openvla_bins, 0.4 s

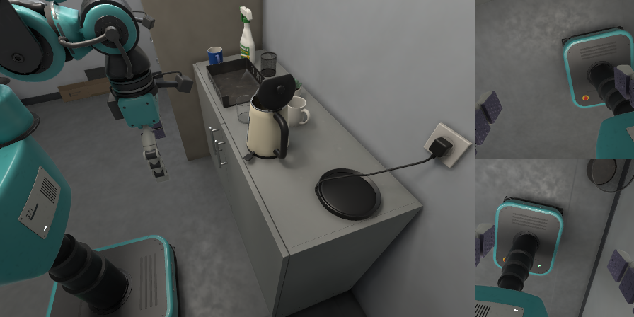R -157 -4 518, 5 69 72, 25 69 -68, 116. L -300 -247 747, 5 69 72, 25 69 -68, 116. Camera 657, -6 -69 -72

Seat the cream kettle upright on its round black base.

128 130 130 128 128 128 255 129 129 129 128 128 128 255
